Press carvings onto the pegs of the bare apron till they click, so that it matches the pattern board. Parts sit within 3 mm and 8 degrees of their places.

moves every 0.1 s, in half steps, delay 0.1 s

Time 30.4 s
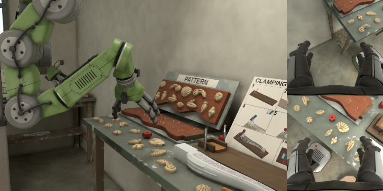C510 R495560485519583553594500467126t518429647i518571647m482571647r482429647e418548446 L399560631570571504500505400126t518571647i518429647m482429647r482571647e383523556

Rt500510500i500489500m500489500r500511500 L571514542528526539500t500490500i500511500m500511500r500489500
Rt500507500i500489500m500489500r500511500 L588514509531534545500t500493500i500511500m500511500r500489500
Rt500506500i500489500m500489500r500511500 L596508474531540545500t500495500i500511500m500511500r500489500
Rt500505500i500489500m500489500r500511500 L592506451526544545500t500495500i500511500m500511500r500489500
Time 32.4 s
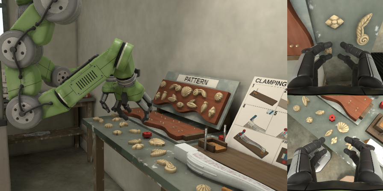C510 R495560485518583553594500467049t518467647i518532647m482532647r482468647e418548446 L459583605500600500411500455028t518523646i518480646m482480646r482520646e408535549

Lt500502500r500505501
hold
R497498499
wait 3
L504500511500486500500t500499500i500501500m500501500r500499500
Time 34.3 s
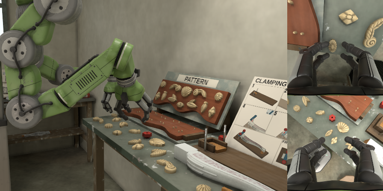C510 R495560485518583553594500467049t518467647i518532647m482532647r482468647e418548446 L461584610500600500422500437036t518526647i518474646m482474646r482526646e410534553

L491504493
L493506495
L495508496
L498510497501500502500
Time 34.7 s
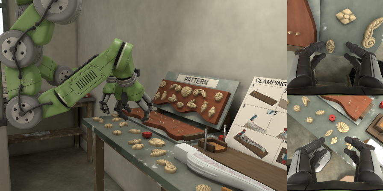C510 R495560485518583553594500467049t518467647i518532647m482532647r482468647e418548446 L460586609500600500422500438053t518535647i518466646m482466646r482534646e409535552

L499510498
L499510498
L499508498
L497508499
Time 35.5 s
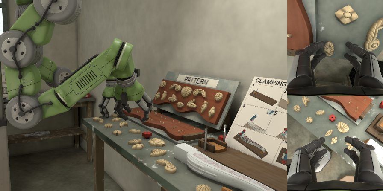C510 R495560485519583553594500467049t518467647i518532647m482532647r482468647e418548446 L459590609500600500422500438051t518535647i518468646m482466646r482535646e409537551

L500510500
L500500500i500495501
Li500494501
hold
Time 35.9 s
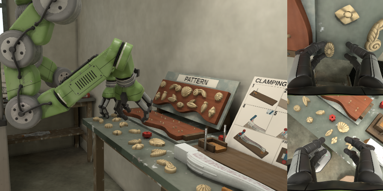C510 R495560485519583553594500467049t518467647i518532647m482532647r482468647e418548446 L459591609500600500422500438051t518535647i518468646m482466646r482535646e409537552

Li500494500
Li500493500
hold
Lt500496500i500501500m500503500r500497500
Lt500495500i500504500m500505500r500495500
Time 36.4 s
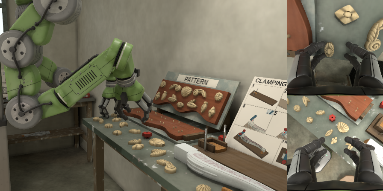C510 R495560485519583553594500467049t518467647i518532647m482532647r482468647e418548446 L459591609500600500422500438051t518535647i518467646m482466646r482535646e409537551

Lt500495500
Lt500495500i500505500m500505500r500495500
Lt500495500i500505500m500505500r500495500
Lt500495500m500505500r500495500
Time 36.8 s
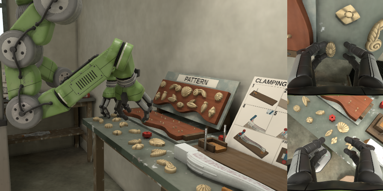C510 R495560485518583553594500467049t518467647i518532647m482532647r482468647e418548446 L460591609500600500422500438040t518528647i518472646m482471647r482530646e409537552

Lt500495500i500504500m500505500r500495500
Lt500495500i500504500m500505500r500495500
Lt500495500i500504500m500505500r500495500
Lt500494500i500504500m500505500r500495500
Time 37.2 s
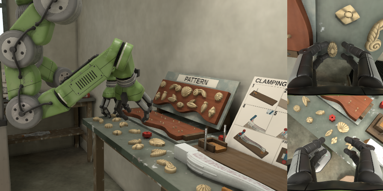C510 R495560485519583553594500467049t518467647i518532647m482532647r482468647e418548446 L459591609500600500422500438030t518523647i518477646m482476646r482524646e409537552

Lt500494500i500504500m500505500r500495500
Lt500494500i500504500m500505500r500495500
Lt500494500i500504500m500505500r500495500
Lt500494500i500504500m500505500r500495500
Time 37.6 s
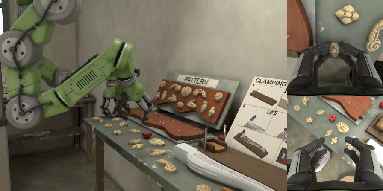C510 R495560485519583553594500467049t518467647i518532647m482532647r482468647e418548446 L459591609500600500422500438019t518517647i518481646m482482647r482518646e409537552

Lt500494500i500504500m500505500r500495500
Lt500499499i500500501m500501500r500495500
Lt500496498i500505498m500505498r500496498
Lt500491496i500513495m500512495r500489495
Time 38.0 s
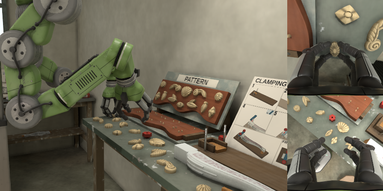C510 R495560485519583553594500467049t518467647i518532647m482532647r482468647e418548446 L459591609500600500422500438015t518514647i518482647m482484647r482515647e409537552

Lt500486494i500519492m500520491r500483492
Lt500485494i500520492m500520491r500482492
Lt500486494i500519492r500482492
hold
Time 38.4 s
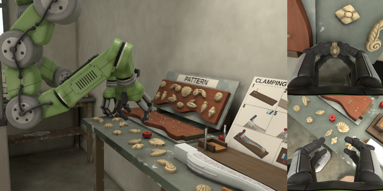C510 R495560485519583553594500467049t518467647i518532647m482532647r482468647e418548446 L459591609500600500422500438011t519512646i518485646m482486646r482514646e409537552

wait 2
L499494498
L501474497
L506450494
L515428486500502500500
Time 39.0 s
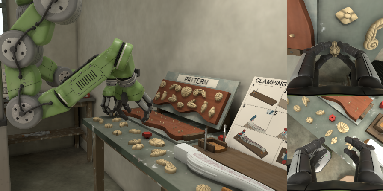C510 R495560485518583553594500467049t518467647i518532647m482532647r482468647e418548446 L460587609500600500422500438011t519512646i518485646m482486646r482514646e409536552

L530422473500504500500
L555442452500506500500
L578468436500506500500
L589484430498508501500
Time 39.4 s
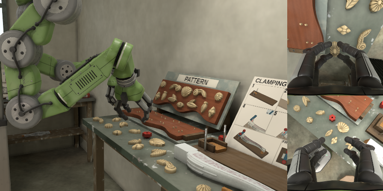C510 R495560485519583553594500467049t518467647i518532647m482532647r482468647e418548446 L472573599500600501420501441011t519512646i518485646m482486646r482514646e414528551

L589490427497510499500
L589496427499510498500e546492492
L589500427499508498500e551494491
L587504426499508498500e555492491
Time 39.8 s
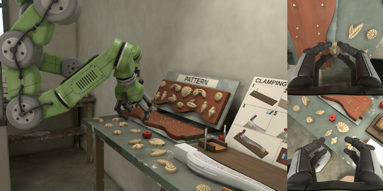C510 R495560485519583553594500467049t518467647i518532647m482532647r482468647e418548446 L489573585499600501416500446011t519512646i518485646m482486646r482514646e421526550

Re500500500 L584506430499506498500e554492489
Re500498500 L575508438499504498500e551494489
L560508449
L538512466
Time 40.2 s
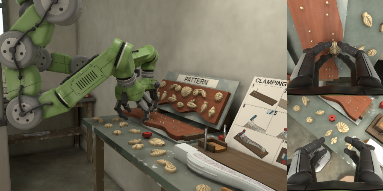C510 R495560485519583553594500467049t518467647i518532647m482532647r482468647e418548446 L507574571499600500414499449011t519512646i518485646m482486646r482514646e434524547

L519516484
L506510494
L499504498
hold
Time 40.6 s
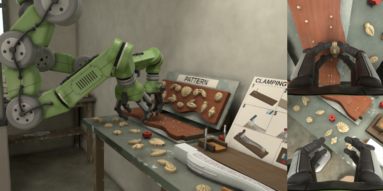C510 R495560485519583553594500467049t518467647i518532647m482532647r482468647e418548446 L511577567499600500414499449011t519512646i518485646m482486646r482514646e438523546

hold
L498500501499502498500
L497502502499506498500
L494506501502510499500
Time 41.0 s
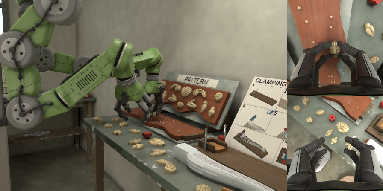C510 R495560485518583553594500467049t518467647i518532647m482532647r482468647e418548446 L511577567500600500413500450011t519512646i518485646m482486646r482514646e437524546

L493510500502510499500
L493512500500510500500
L496512500
L497512499500502500500t499487494i501519491m501518492r501482492
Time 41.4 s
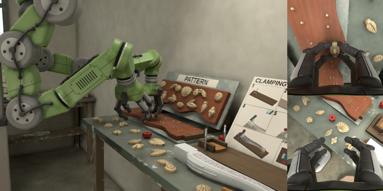C510 R495560485518583553594500467049t518467647i518532647m482532647r482468647e418548446 L510580568500600500410500457011t519512646i518485646m482486646r482514646e436526546

L497512499
L497512499
L497512499
L500512500
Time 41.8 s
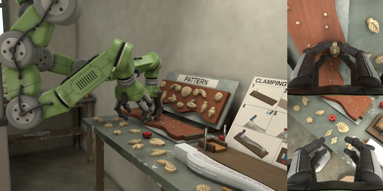C510 R495560485518583553594500467049t518467647i518532647m482532647r482468647e418548446 L510583568500600500410500457011t519512646i518485646m482486646r482514646e436527546

Li501519492m501518492r501482492
Li501518492m501517492r501482492
Li501518492m501517492r501482492
Li501518492m501517493r501482492
Lt499490496i501514495m501513495r501486495
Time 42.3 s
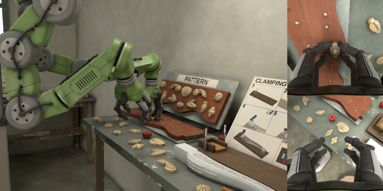C510 R495560485519583553594500467049t518467647i518532647m482532647r482468647e418548446 L510583568500600500410500457011t519512646i518485645m482487645r482514646e436527546

L497504499t500497499i500505499m500505499r500495499
L497502499t500501500i500499500m500499500r500501500
L499498498t500501500m500499500r500501500
L499492498t500502500i500499500m500498500r500501500
L497478499t500502500i500498500m500498500r500502500
L497468499t500506500i500495500m500496500r500504500
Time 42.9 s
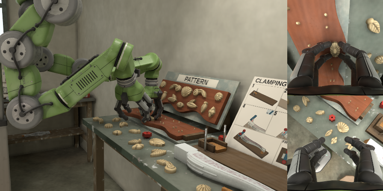C510 R495560485518583553594500467049t518467647i518532647m482532647r482468647e418548446 L510582567500600500410500457015t519515647i518483646m482484646r482516646e436527546

L497478499i500494500m500495500r500505500
Li500497500m500497500r500503500
Li500500501
Lm500499500
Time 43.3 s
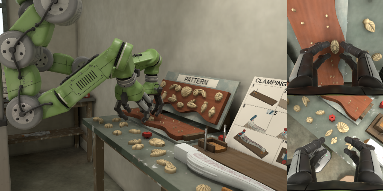C510 R495560485519583553594500467049t518467647i518532647m482532647r482468647e418548446 L510578567500600500410500457026t519520647i518478646m482480646r482520646e436525546

Re495488499 L498498501t500497500m500502500r500498500
L497490499499500498500t500495500i500505500m500504500r500496500
L498484497495500496500t500495500i500506500
L498488497487500494500t500495500i500506500m500504501r500496501
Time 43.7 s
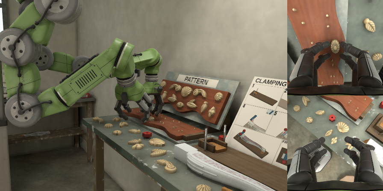C510 R495560485518583553594500467049t518467647i518532647m482532647r482468647e417547446 L510577568501600500410501457022t519518647i518480647m482481646r482519646e436524546

L500492496478500490500t500495500i500506500m500504500r500495500
L500496496470500488500t499495500i500506500m500505500r500495500
L499496494466500485500t499495500i500506500m500505500r500494500
L499500494469500486500t500495500i500506500m500505500r500495500
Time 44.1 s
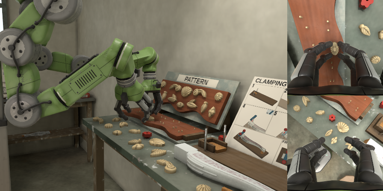C510 R495560485518583553594500467049t518467647i518532647m482532647r482468647e417547446 L510576566508598484410500457008t519512647i518487647m482486647r482514647e434523549

L499506494474500487500t500495500i500506500m500505500r500495500
L500514496486500492500t500495500i500506500m500505500r500494500
L499520498m500505500r500494500
L499522498t500497499i500505498m500503499r500496499
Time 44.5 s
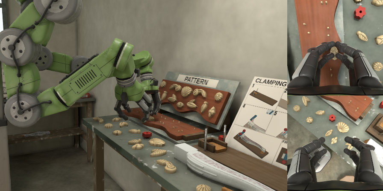C510 R495560485518583553594500467049t518467647i518532647m482532647r482468647e417547446 L511577564516593467410500457000t518506647i518493648m482492647r482508647e432525552

L496526498t500494497i500508496m500505498r500493497
L496532498
L497534499
L496534500t500495498i500508497m500506499
